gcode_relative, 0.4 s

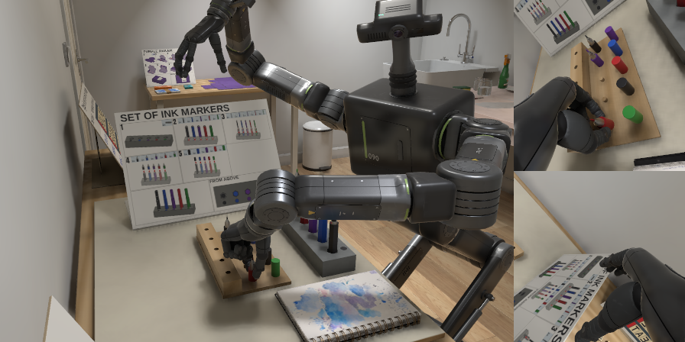R 449 -339 372, 0 0 -100, 100 0 0, 96, tips 15 -12 123, 21 106 124, 4 106 125, -13 107 122, -28 104 102. L 595 76 45, 0 0 -100, 5 100 0, 4, tips 15 -33 124, 16 -60 125, 7 -44 70, -10 -40 62, -21 -39 56. Base. Camera 1026 709 536, -54 -77 -35, -81 58 -2

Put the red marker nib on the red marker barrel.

T2 G91 G1 X-1.5 Y-0.4 Z14.8 A0.0 B0.1 C0.7 S0.0
T2 M100 (middle) 0.1 -0.2 -3.1
T2 M100 (ring) 0.2 -0.3 -3.7
T2 M100 (little) -0.6 0.0 -2.1
